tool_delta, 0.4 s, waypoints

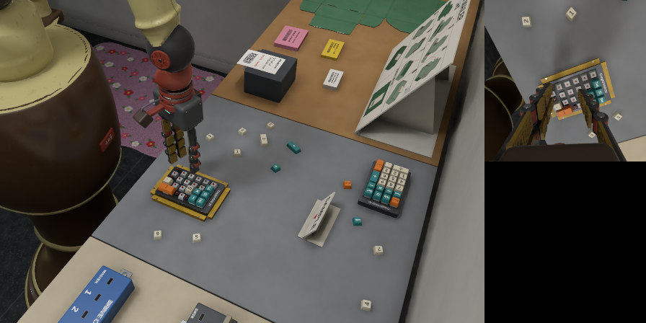R -122 698 644, 0 100 -1, 72 0 -70, 44. Base. Camera 779, 0 74 67, 100 0 0

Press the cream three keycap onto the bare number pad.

R615504493501500572483 B500500500
